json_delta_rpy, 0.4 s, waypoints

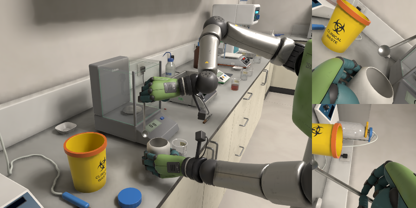R 663 -42 1137, 70 -54 -47, 70 65 29, 0, tips 18 37 106, 19 52 108, 7 45 63, -10 43 56, -22 42 51. L 605 11 965, 23 -93 -27, -97 -24 1, 72, tips 15 -4 124, 21 -91 125, 4 -91 125, -12 -90 122, -27 -86 109. Camera 623 745 1448, -1 -92 -38, -100 1 0

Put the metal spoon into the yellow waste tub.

{"right": {"position": {"x": 138.6, "y": 78.0, "z": 39.5}, "rotation": {"roll": -18.6, "pitch": 6.8, "yaw": 17.2}, "thumb": {"thumb_x": 1.4, "thumb_y": 15.0, "thumb_z": -8.9}, "index": {"index_x": 3.0, "index_y": -14.6, "index_z": -10.2}, "middle": {"middle_x": 0.0, "middle_y": 0.0, "middle_z": -0.1}, "ring": {"ring_x": -0.5, "ring_y": -0.3, "ring_z": 0.3}, "little": {"little_x": 0.6, "little_y": -0.7, "little_z": 0.1}}, "left": {"position": {"x": -0.1, "y": 0.1, "z": 0.2}, "grip": 0.59, "thumb": {"thumb_x": 0.4, "thumb_y": -30.0, "thumb_z": -3.0}, "index": {"index_x": -0.4, "index_y": 18.8, "index_z": -0.2}, "middle": {"middle_x": 0.2, "middle_y": 9.8, "middle_z": -0.9}, "ring": {"ring_x": 0.0, "ring_y": 5.5, "ring_z": 0.0}}}
